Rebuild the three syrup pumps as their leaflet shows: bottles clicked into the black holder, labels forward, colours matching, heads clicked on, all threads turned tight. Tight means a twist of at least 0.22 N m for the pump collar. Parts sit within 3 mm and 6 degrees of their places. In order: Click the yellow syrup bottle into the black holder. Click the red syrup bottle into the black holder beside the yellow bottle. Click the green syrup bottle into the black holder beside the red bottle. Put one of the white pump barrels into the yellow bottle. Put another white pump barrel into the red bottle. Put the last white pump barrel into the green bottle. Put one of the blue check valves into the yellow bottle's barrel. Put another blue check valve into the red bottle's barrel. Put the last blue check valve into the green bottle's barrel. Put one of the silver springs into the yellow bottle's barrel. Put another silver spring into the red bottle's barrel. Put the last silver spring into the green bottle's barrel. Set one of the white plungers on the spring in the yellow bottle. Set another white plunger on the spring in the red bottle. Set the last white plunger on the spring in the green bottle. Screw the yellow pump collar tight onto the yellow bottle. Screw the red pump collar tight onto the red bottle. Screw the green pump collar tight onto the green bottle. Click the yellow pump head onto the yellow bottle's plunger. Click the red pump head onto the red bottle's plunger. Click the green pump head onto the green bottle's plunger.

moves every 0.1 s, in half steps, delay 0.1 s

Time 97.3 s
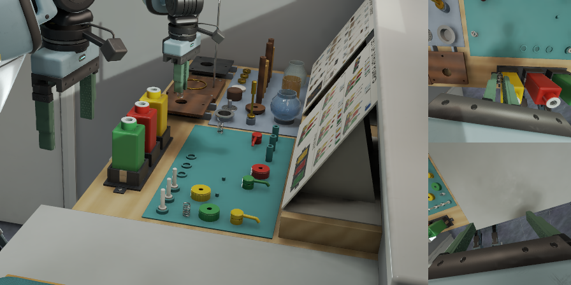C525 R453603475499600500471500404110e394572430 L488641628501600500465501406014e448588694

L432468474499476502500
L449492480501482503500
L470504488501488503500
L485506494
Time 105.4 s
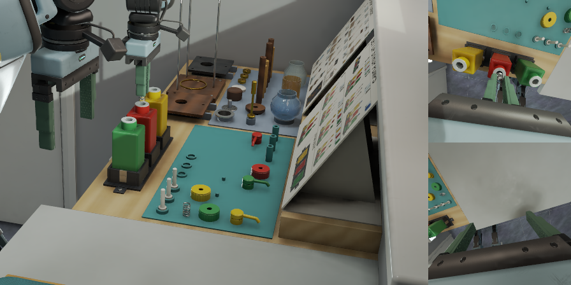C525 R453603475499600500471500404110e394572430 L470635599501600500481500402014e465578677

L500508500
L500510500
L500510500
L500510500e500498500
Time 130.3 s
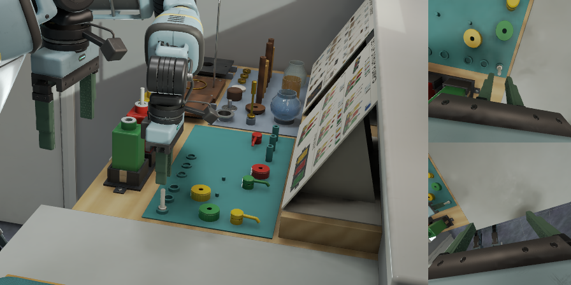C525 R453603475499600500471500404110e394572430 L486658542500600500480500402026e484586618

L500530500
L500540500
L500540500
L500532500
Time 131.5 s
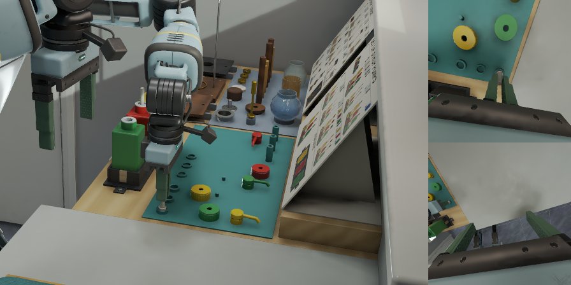C525 R453603475499600500471500404110e394572430 L486668542500600500480500402008e484591616

L500498500
L499486502
L497470505
L491450516e499464518
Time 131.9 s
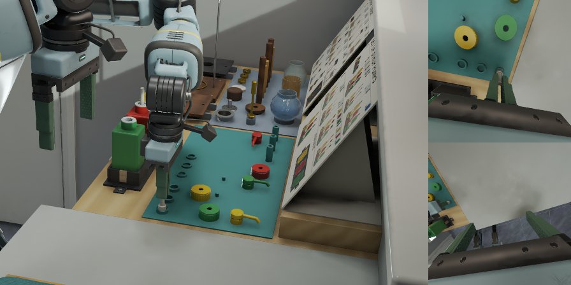C525 R453603475499600500471500404110e394572430 L486666542500600500480500402008e484590617

L482432527
L473420542
L465418556
L461418563
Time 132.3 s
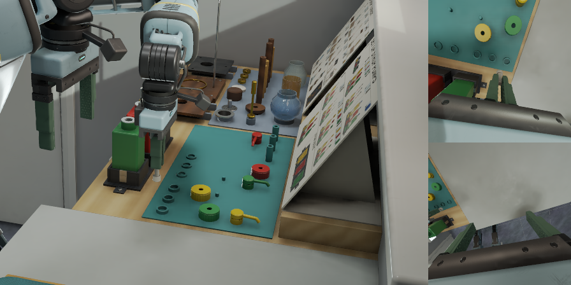C525 R453603475499600500471500404110e394572430 L481651550501600500480500402008e483582624

L458422566e484452572
L456428569e480454571
L454434573
L457456567
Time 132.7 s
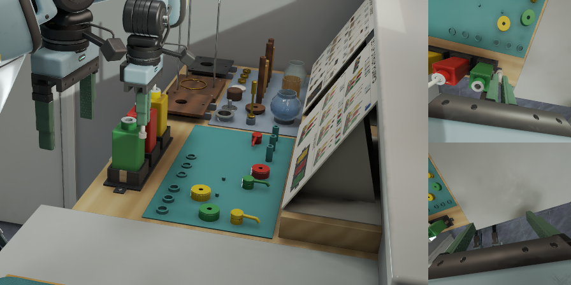C525 R453603475499600500471500404110e394572430 L472635564501600499480500402008e480572639

L463478560
L473496542
L484506523
L492506509
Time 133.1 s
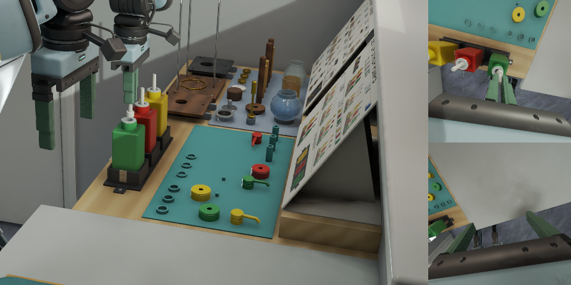C525 R453603475499600500471500404110e394572430 L465631575501600500480500402008e476569651

hold
L500500500
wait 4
L500502500
L500506500
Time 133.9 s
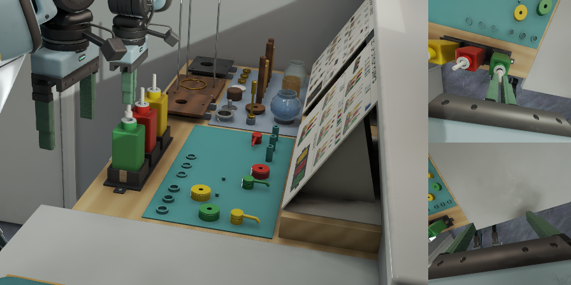C525 R453603475499600500471500404110e394572430 L465631576500600500480500402008e476570652

L500510500
L500510500
L500510500
L500510500
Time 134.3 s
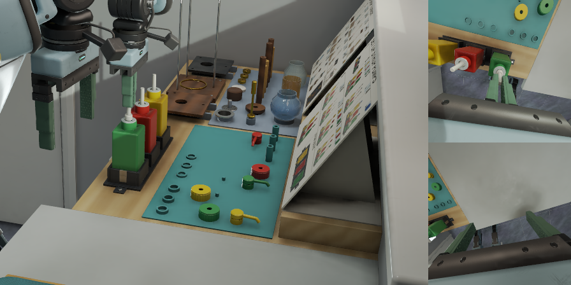C525 R453603475499600500471500404110e394572430 L465633576500600500480500402008e476571652

L500510500
L500510500
L500510500
L500508500
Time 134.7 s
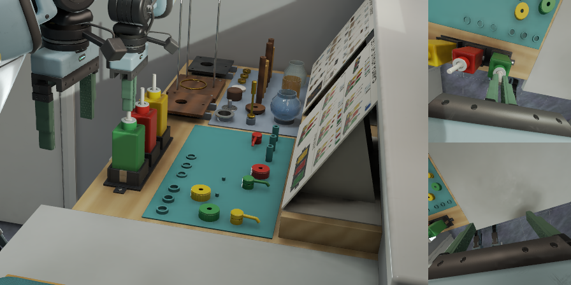C525 R453603475499600500471500404110e394572430 L465635576500600500480500402008e477572652

L500506500
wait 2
L500500500
hold
L500500500498500499515
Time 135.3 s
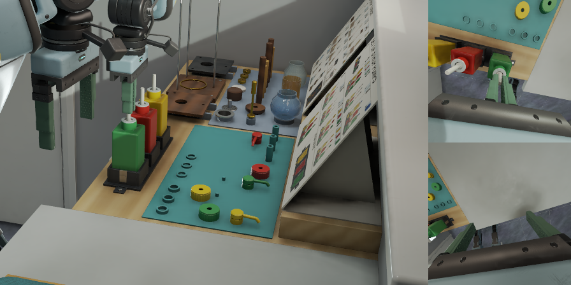C525 R453603475499600500471500404110e394572430 L465636576500600500480500402008e477572651

hold
hold
hold
L500492500
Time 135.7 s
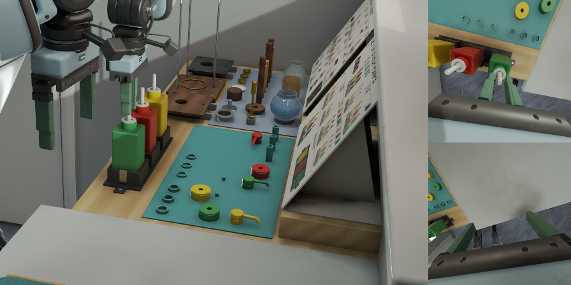C525 R453603475499600500471500404110e394572430 L465636576501600499480500402023e477573652

L500478500e495484501
L505456499500500500504e490472501
L511436497
L524444491500500500521
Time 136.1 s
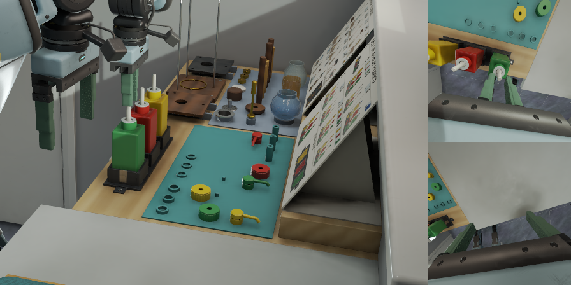C525 R453603475499600500471500404110e394572430 L466627575501600499480499402023e475568652

L542476483
L561518475502500501535
L573556470
L576580468500500500500e522538466
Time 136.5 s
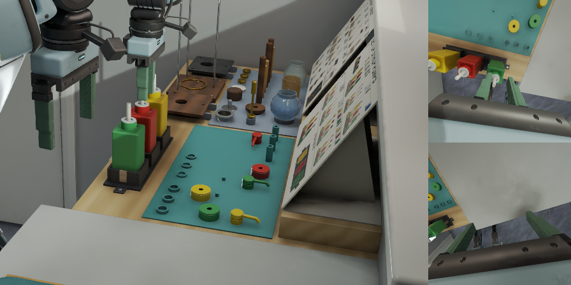C525 R453603475499600500471500404110e394572430 L478629571500600500480500402047e478571648

L576592468
L575594469
L577594470
L572590472
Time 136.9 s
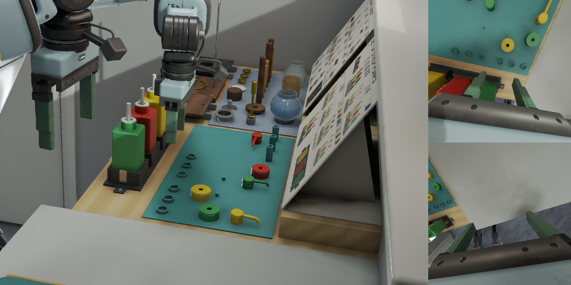C525 R453603475499600500471500404110e394572430 L492647565500600500480500402058e481578642

L561586475e511548460
L546572480e508534463
L530552487
L515530495
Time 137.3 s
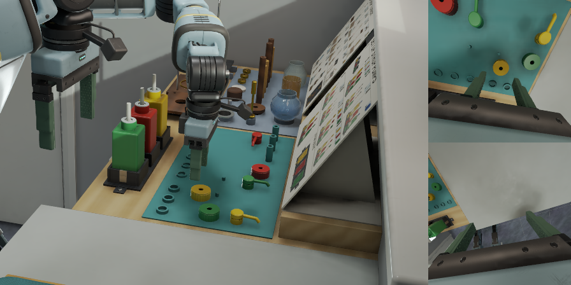C525 R453603475499600500471500404110e394572430 L504664560500600500480500402058e484589632

hold
hold
hold
L501512498
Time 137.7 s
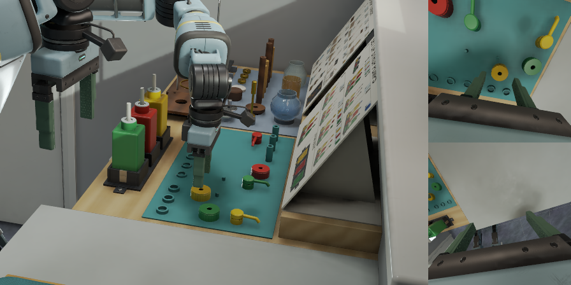C525 R453603475499600500471500404110e394572430 L505666560500600500480500402058e484590631

L500524500
L500532500
L500530500
L498526499
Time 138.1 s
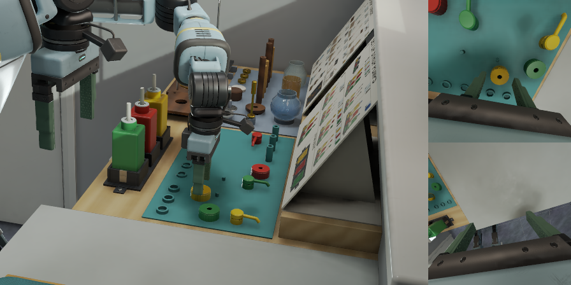C525 R453603475499600500471500404110e394572430 L505672560500600500480500402058e484594631

L500518500500500500474
hold
L500502500
hold
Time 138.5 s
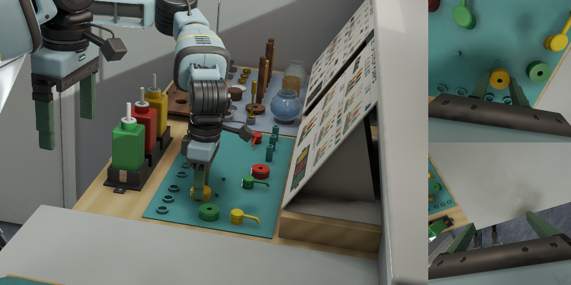C525 R453603475499600500471500404110e394572430 L505674560500600500480500402041e484595630

L498498499
L500486500
L498470503
L492450518
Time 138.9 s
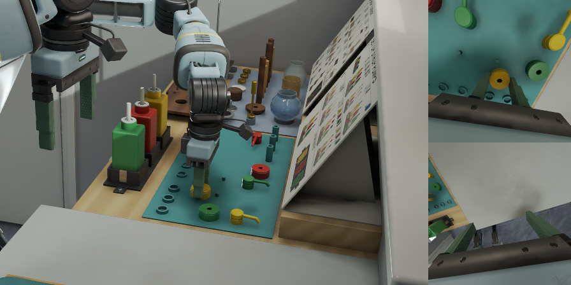C525 R453603475499600500471500404110e394572430 L505672560500600500480500402041e484595630

L484434537e493456549
L473428556e487452566
L464430571e480458583
L459432583e472464592
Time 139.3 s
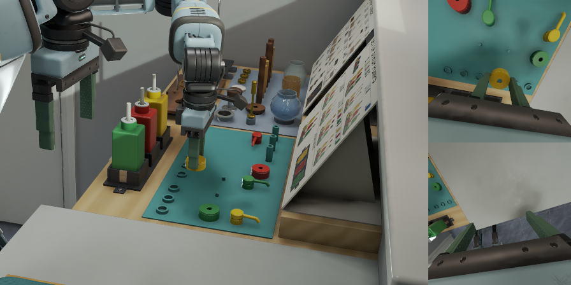C525 R453603475499600500471500404110e394572430 L499656571501600499480500402041e481585645

L460432585e466468591
L457434586e460472590
L457434586e452476588
L457434586e445480591
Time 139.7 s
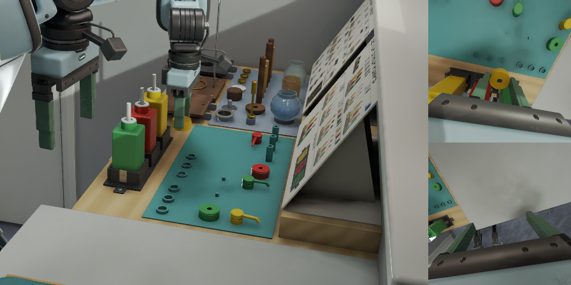C525 R453603475499600500471500404110e394572430 L492643587501600499480500402041e475580660

L456436588
L457432586
L457438586
L460452585
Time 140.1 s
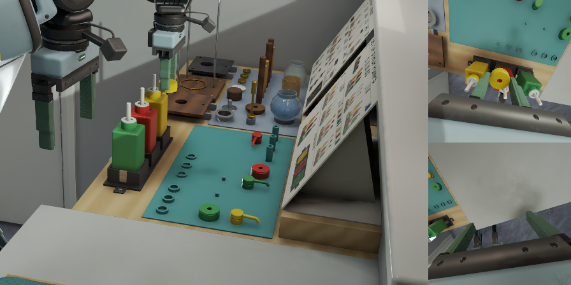C525 R453603475499600500471500404110e394572430 L482629606501600499480500402041e463577679

L461472579
L469502563
L480528544
L491540523
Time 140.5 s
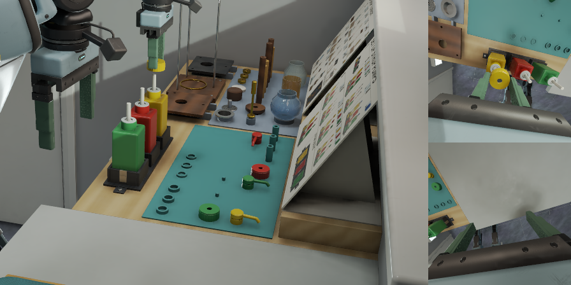C525 R453603475499600500471500404110e394572430 L474627622501600500480500402041e447583694

L498534508
L500520500
hold
hold
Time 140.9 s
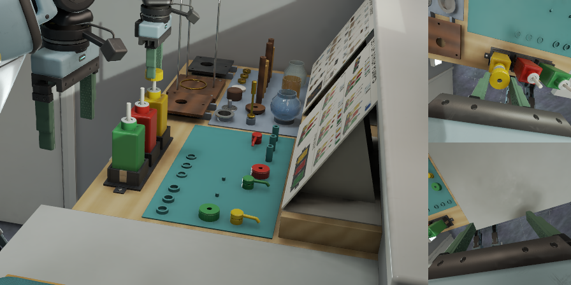C525 R453603475499600500471500404110e394572430 L474632623500600500480500402041e446585695

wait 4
L500502500
L499506502
L499510502
L500510500
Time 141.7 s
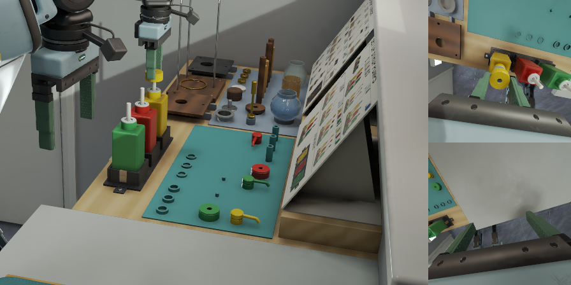C525 R453603475499600500471500404110e394572430 L474633623500600500480500402041e446586695

L500510500
L500508500
L500506500
hold
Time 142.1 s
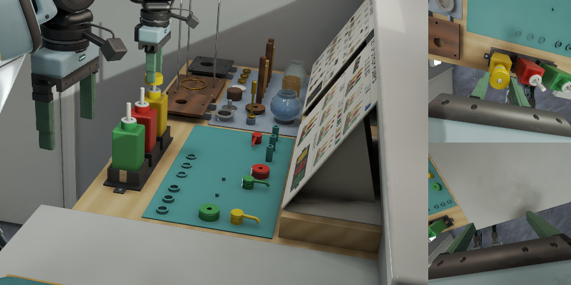C525 R453603475499600500471500404110e394572430 L474635623500600500480500402041e446586695

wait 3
L500502500
L500506500
L500510500
L500512500
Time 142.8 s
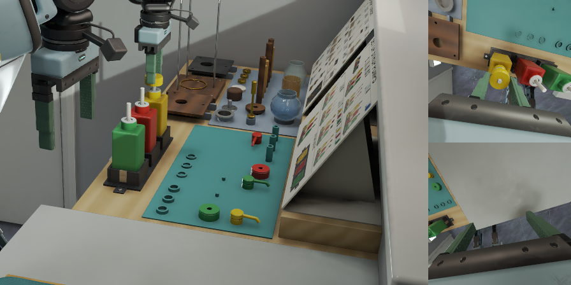C525 R453603475499600500471500404110e394572430 L474636623500600500480500402041e446587695

L500512500
L500510500498488499500
L500510500498466499500
L500508500500452500500
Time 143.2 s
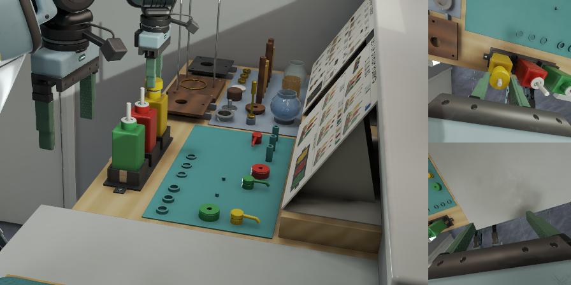C525 R453603475499600500471500404110e394572430 L474638623501600500487500401041e445588695

L500506500500448500500e499496497
L500502500500446500500
L500502500500446500500
L500504500500448500500
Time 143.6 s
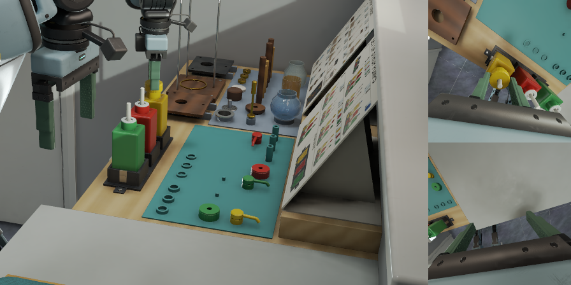C525 R453603475499600500471500404110e394572430 L474639623501600500527500404041e445587695

L500502500500448500500
L500502500500448500500
L500502500500448500500
L500502500500460500500
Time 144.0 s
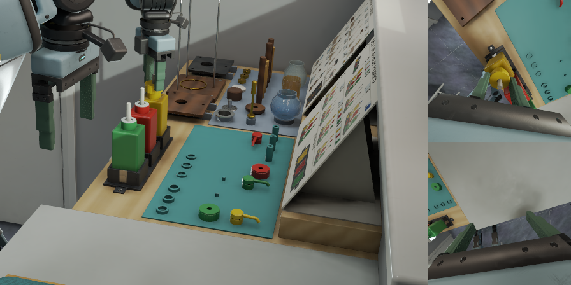C525 R453603475499600500471500404110e394572430 L474640623501600500562499421041e446588695

L500502500500480500500
L500504500
L498508499
L498508499
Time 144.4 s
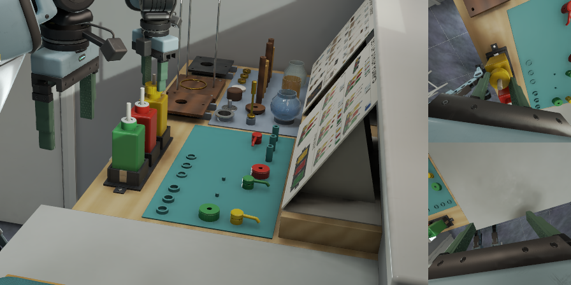C525 R453603475499600500471500404110e394572430 L474641623501600500572499431041e446588695

L498506499
hold
hold
L498504499499526502500
Re500502500 L498502499499554502500e497494501
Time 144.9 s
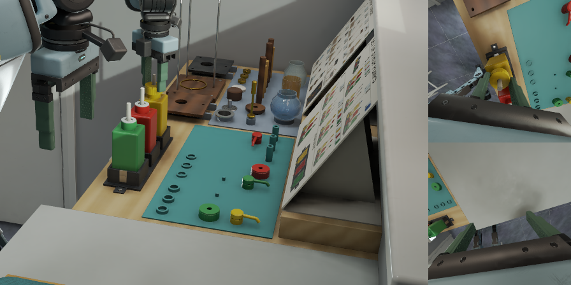C525 R453603475499600500471500404110e394572430 L474641623501600500571499429041e446588695

L498502499500580500500
L498502499500598500500
L498502499500608500500
L498502499500610500500
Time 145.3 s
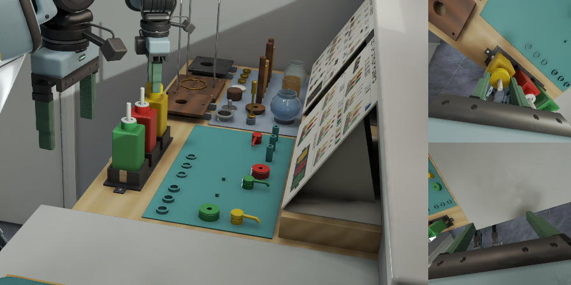C525 R453603475499600500471500404110e394572430 L474641623501600500516500401041e445587695

L498502499500610500500
Re500502500 L500502500500608500500e500496500
L500502500500608500500
L500502500500610500500
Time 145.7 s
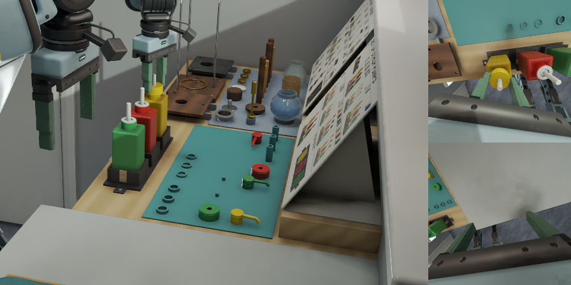C525 R453604475499600500471500404110e394572430 L474641623501600500431500427041e445588695

L500502500500610500500
L500502500500608500500
L500502500500608500500e498498499
L500502500500608500500
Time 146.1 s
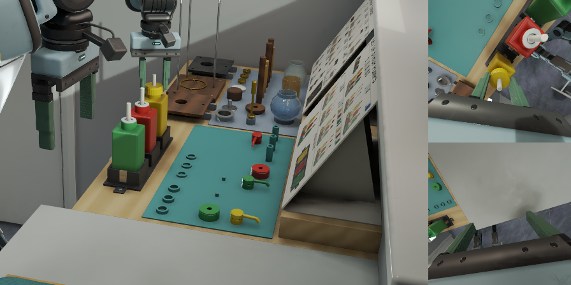C525 R453603475499600500471500404110e394572430 L474641623500600500401500490041e446588695

L500502500500608500500
L500502500500608500500
Re500502500 L500502500498608499500e499496502
L500502500498608499500
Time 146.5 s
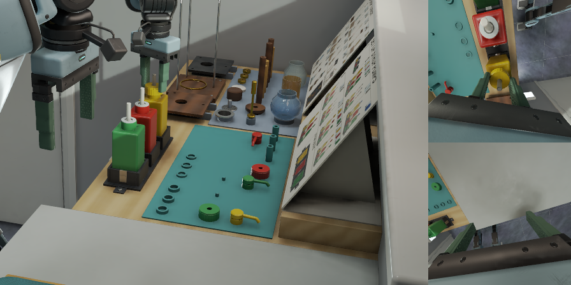C525 R453603475499600500471500404110e394572430 L474641623500600500431500573041e446588695

L500502500499608497500
L498502499498608499500
L498502499500610500500
L498502499500610500500
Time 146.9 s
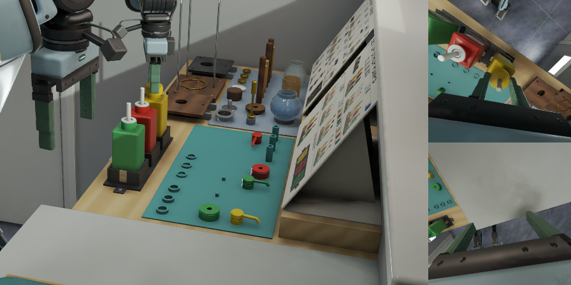C525 R453603475499600500471500404110e394572430 L474641623501600500495500600041e446588695

Re500502500 L498502499498608499500e497498501
L498502499498604499500
L498502499500588500500
L498502499500566500500
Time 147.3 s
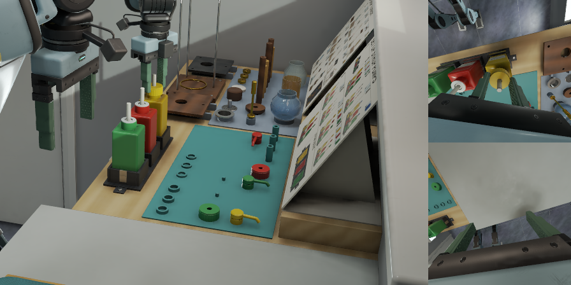C525 R453603475499600500471500404110e394572430 L474641623501600500567499574041e445588695

L498502499499538502500
hold
hold
hold
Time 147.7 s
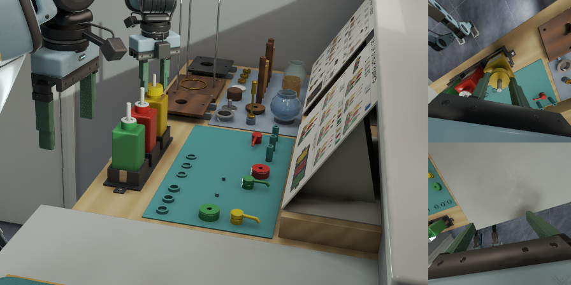C525 R453603475499600500471500404110e394572430 L474641623501600500582499557041e446588695

L498502499500500500510
L498502499500500500509
hold
hold
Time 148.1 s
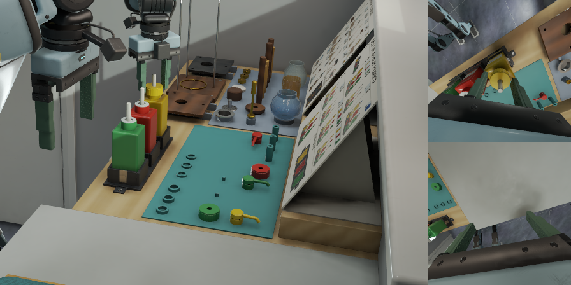C525 R453603475499600500471500404110e394572430 L474642623501600500583499556050e446588695

L500500500500484500500
L500500500500458500500
L500498500500430500500
L500498500500404500500e500496500
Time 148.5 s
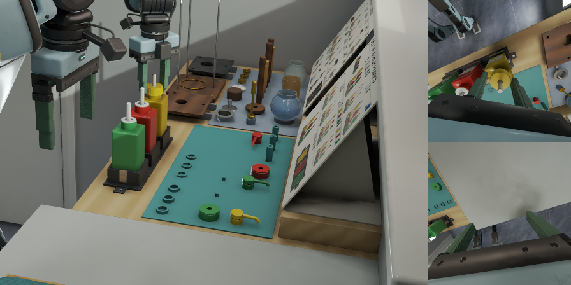C525 R453603475499600500471500404110e394572430 L474642623501600500569499572050e446589695

L500500500499390502500
L500502500499386502500
L500502500500384500500
Re499500502 L502498501500384500500e500494500
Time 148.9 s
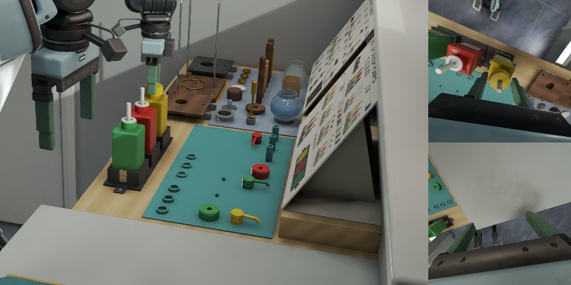C525 R453604475499600500471500404110e394572430 L474642623500600500495500600050e445588695

L500498500500384500500
L500498500500384500500
L500500500500384500500
L500502500500382500500
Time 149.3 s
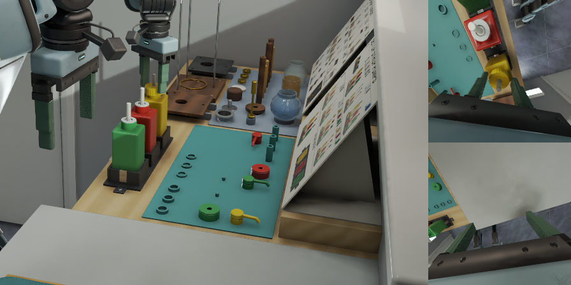C525 R453603475499600500471500404110e394572430 L474641623501600500414501551050e445588695

L500502500499384502500e499496497
L500500500499384502500
L500500500500384500500
L500500500502384501500
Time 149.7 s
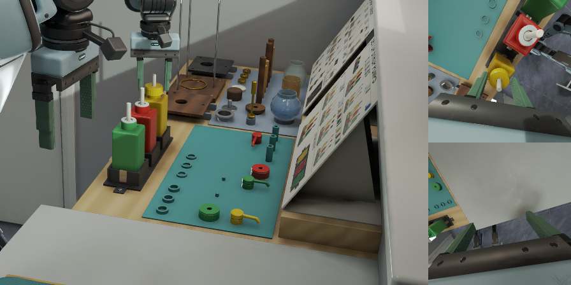C525 R453603475499600500471500404110e394571430 L474641623501600500405501468050e445588695

L500500500499384502500
Re500502500 L500500500499384502500e500494500
L500500500500384500500
L501498498500382500500
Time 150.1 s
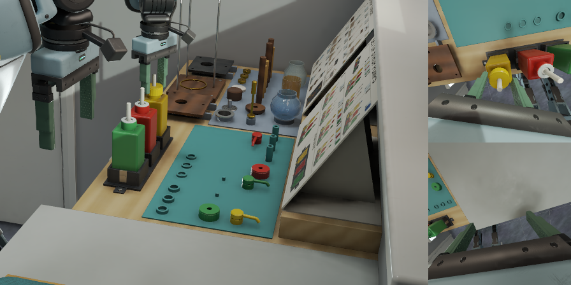C525 R453603475499600500471500404110e394571430 L474641623501600500454500411050e445588695

L498500499500384500500
L500500500500384500500
L500500500500396500500
L500502500499416502500e496496500
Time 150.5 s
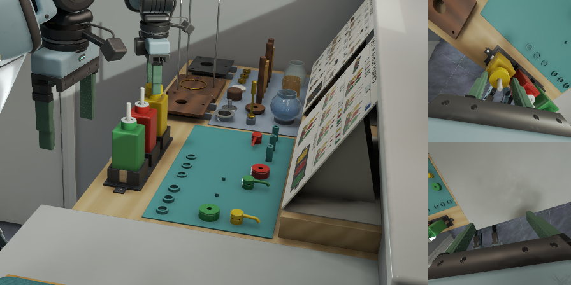C525 R453603475499600500471500404110e394572430 L474641623501600500545500411050e446588695

L500500500500446500481
L500500500500476500500
hold
hold
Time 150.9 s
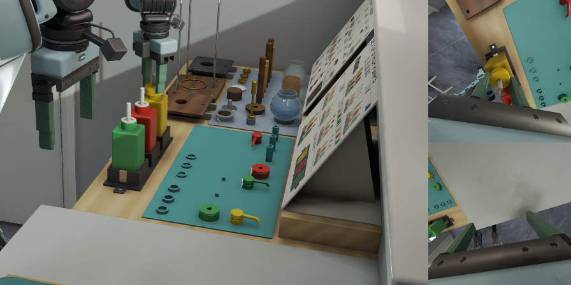C525 R453603475499600500471500404110e394571430 L474641623501600500566500425041e446587695

L500500500500514500500
L500500500500540500500
L500500500500570500500
L500500500500596500500
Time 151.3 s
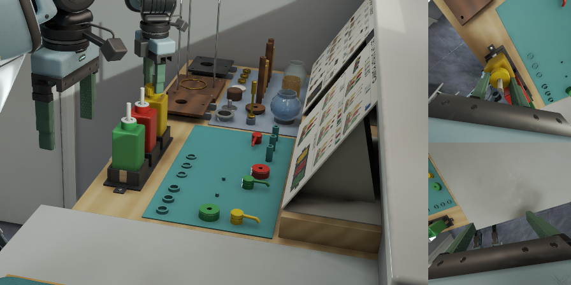C525 R453603475499600500471500404110e394571430 L474641623501600500542500409041e446588695

L500500500500610500500
Re500502500 L500500500500616500500e497496501
L500500500500616500500
L501500498500616500500
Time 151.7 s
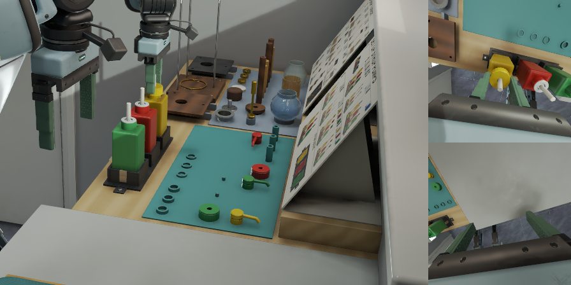C525 R453604475499600500471500404110e394571430 L474641623501600500470500405041e446588695

L501500498500616500500
L501500498498616499500
L499500497500616500500e497498501
L499500497500616500500
